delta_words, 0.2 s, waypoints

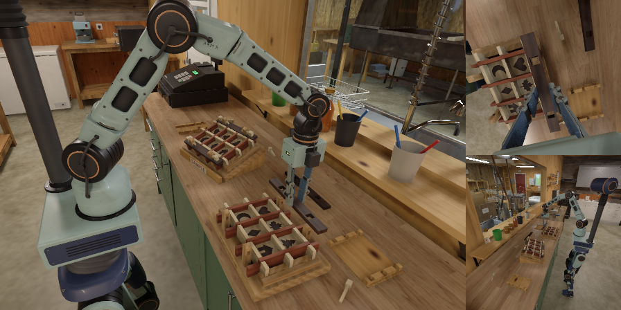R 189 502 659, 0 100 1, 92 0 40, 28. Base. Camera 650, 1 49 87, 100 -2 0

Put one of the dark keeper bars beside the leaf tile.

R down 6 tipaway 0 close 10 B500500500
